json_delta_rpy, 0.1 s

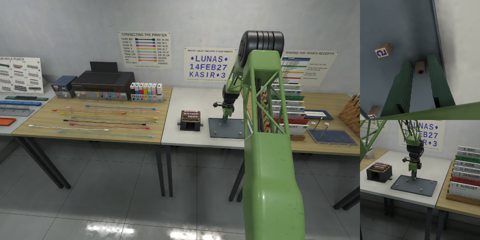R 961 -45 9, 0 0 -100, 100 1 0, 25. Base. Camera 25 201 794, 76 5 -64, 7 -100 0

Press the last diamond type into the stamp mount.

{"arm": {"grip": 0.00}}
